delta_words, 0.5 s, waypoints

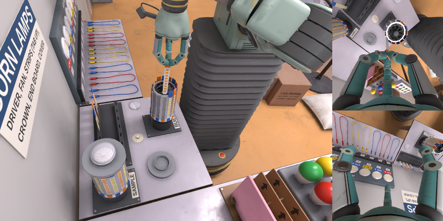R -145 211 835, 0 100 0, 9 0 -100, 142, tips 0 -82 147, 71 41 147, -71 41 147. L 30 327 483, 0 100 4, -6 -4 100, 0, tips 0 9 146, 6 -4 144, -6 -4 145. Base. Camera 1449, 5 75 66, 100 -7 0

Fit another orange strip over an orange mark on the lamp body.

R right 0 tipaway 0 L right 1 down 74 tipaway 0t500484491i492511493m507513492 B500500500
